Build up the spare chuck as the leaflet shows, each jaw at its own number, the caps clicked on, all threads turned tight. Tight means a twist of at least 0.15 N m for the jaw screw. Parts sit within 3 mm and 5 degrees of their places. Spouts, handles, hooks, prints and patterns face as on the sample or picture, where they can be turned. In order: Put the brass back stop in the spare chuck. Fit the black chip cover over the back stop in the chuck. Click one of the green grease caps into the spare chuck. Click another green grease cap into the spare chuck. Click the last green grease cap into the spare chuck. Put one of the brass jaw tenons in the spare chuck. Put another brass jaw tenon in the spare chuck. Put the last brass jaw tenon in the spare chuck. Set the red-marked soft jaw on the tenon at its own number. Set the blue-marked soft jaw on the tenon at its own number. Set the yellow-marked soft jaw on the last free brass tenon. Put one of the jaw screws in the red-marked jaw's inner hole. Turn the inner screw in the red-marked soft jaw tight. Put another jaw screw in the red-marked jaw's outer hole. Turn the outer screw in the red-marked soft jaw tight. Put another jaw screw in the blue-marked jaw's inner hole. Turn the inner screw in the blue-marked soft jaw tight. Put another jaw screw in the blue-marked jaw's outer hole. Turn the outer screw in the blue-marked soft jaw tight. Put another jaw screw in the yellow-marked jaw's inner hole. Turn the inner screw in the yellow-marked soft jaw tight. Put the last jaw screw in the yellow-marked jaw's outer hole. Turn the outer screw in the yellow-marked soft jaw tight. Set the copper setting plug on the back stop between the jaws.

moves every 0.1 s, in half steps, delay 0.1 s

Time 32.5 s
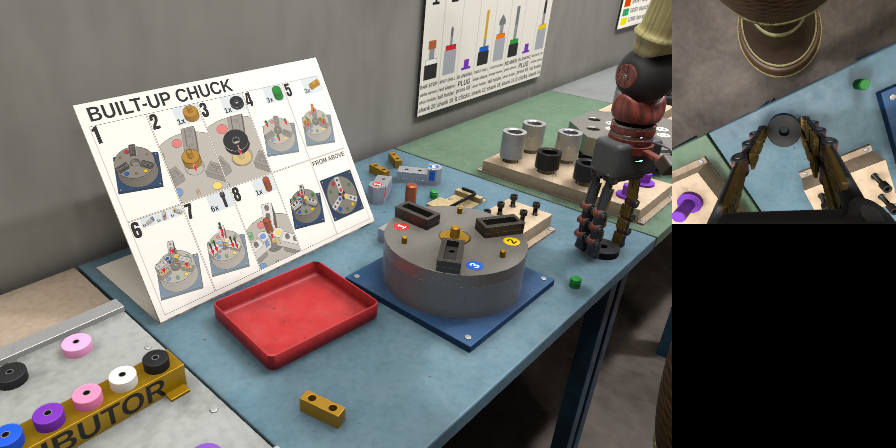C528 R615622462500600500407500464055e627454431

hold
R502496499501500502494
hold
hold
hold
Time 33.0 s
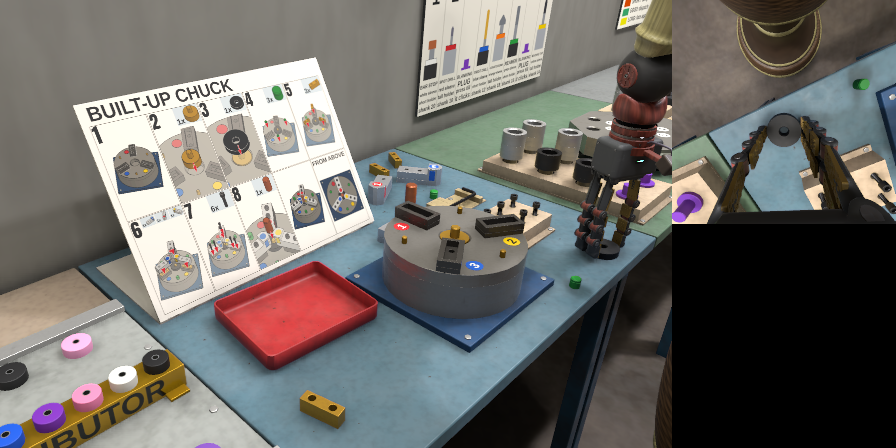C528 R615622462499600500407499464055e628453431

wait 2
R502494499
R502490499
R499476498
R496460497
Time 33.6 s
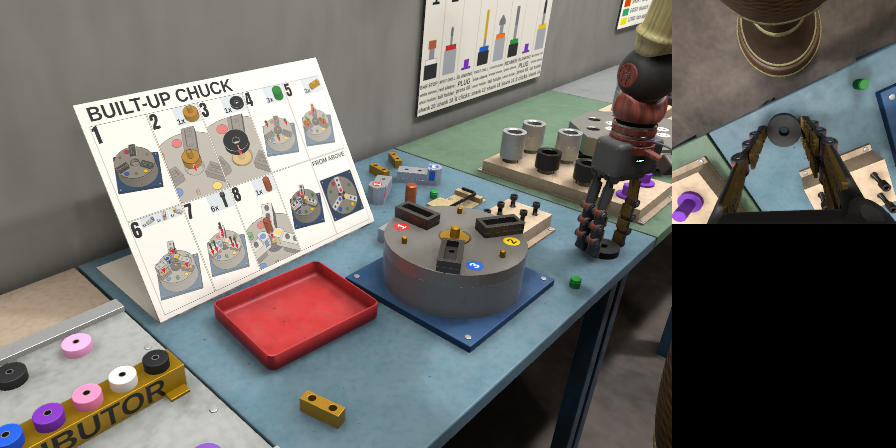C528 R615621462499600500407499464055e628453430

R486438494500502500500
R471420490
R447410481500504500500
R426410476500504500500
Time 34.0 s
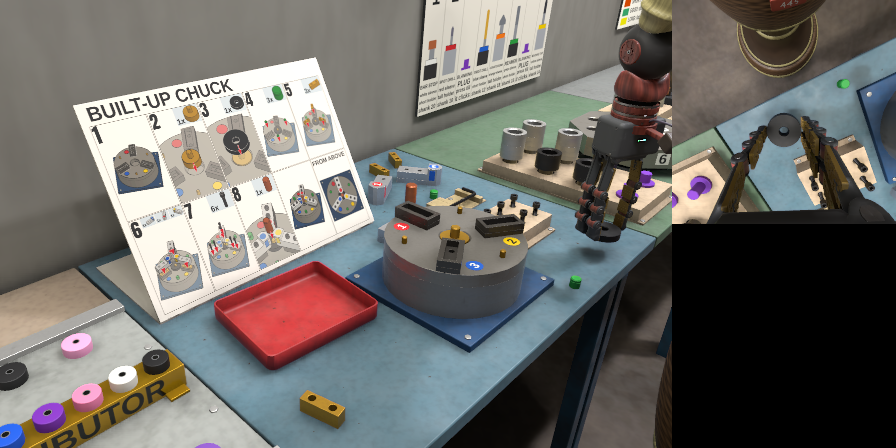C528 R612611461499600500406500465055e629446421

R407420467500506500500
R393432463498506501500
R386444462498506501500
R383454461498506501500
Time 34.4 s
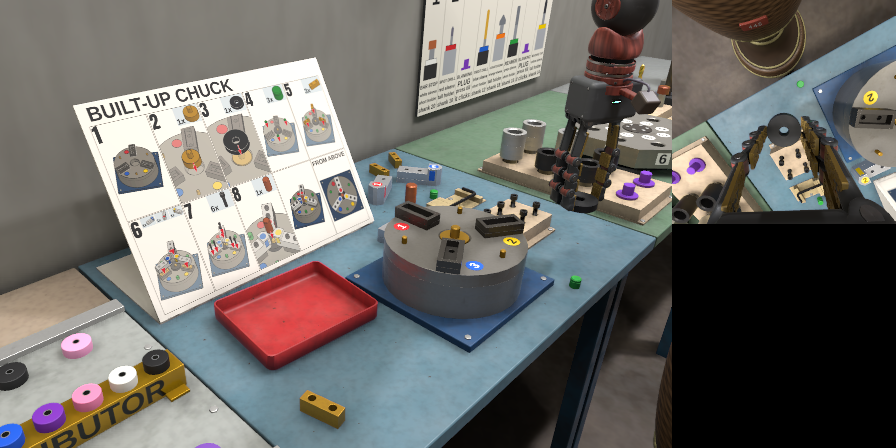C528 R595595455501600501405501469055e627438407

R380464458499506503500
R377472457497506504500
R380482458497506504500
R383490461
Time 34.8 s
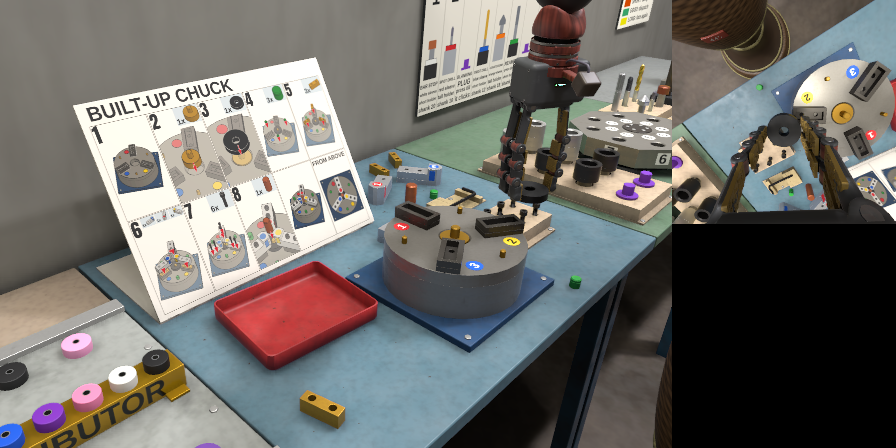C528 R570588447501600501404501473055e619437402

R396504464499504503500
R414516468499504503500
R442524477
R467524487
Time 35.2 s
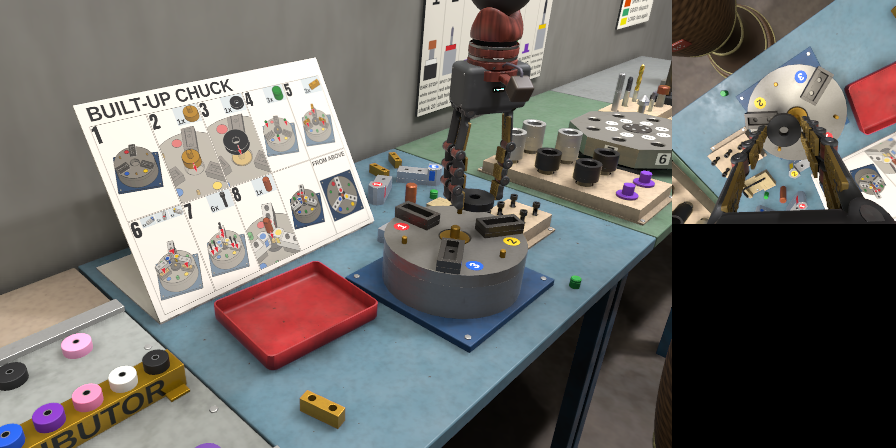C528 R549589439501600500403501476055e608441401

R487518495
R497510499
hold
hold
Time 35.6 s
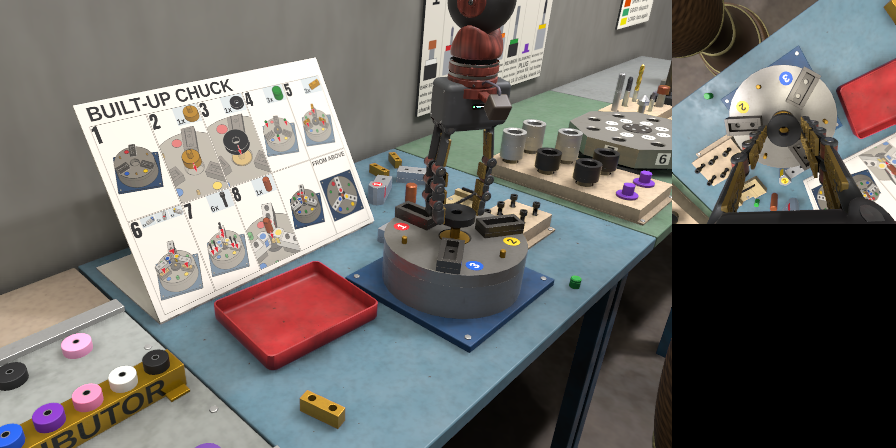C528 R544593438500600500403500476055e603444403

hold
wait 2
R504498498
R505502496
R505506496503502501500
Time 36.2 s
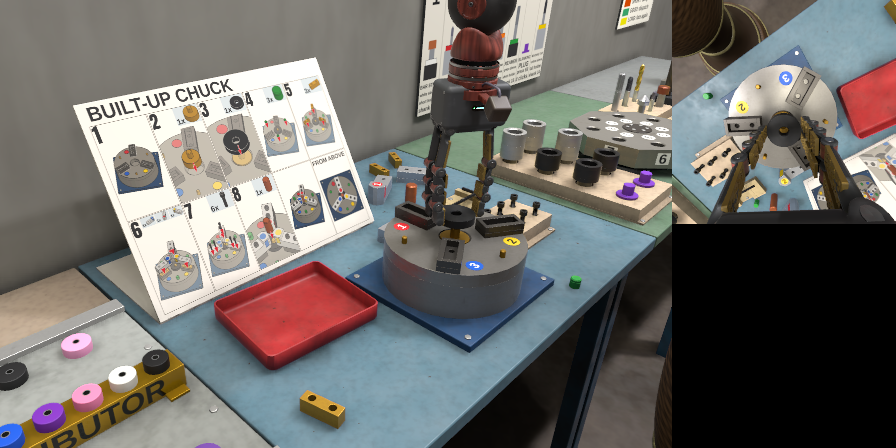C528 R544594437500600500403500476055e603444403

R503506496
R502504499
R502504499
R503504501
